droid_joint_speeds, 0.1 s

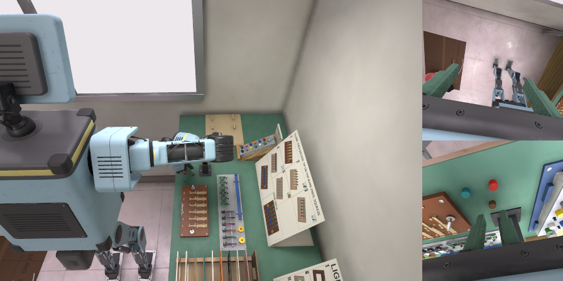R joints 63 78 -102 131 -142 87 157, 220 -442 46, 1 -47 -88, 100 0 0, 24. L joints -18 146 38 97 137 -83 36, 418 261 475, 0 0 -100, 0 -100 0, 110. Torso joints 513. Base. Camera -497 -524 1146, 63 -1 -77, -2 -100 0

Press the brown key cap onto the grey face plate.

[-0.11, -0.08, -0.04, -0.20, -0.10, -0.15, 0.02, 0.78, 0.00, 0.00, 0.00, 0.00, 0.00, 0.00, 0.00, 0.00, 0.000, 0.000, 0.000, 0.00]
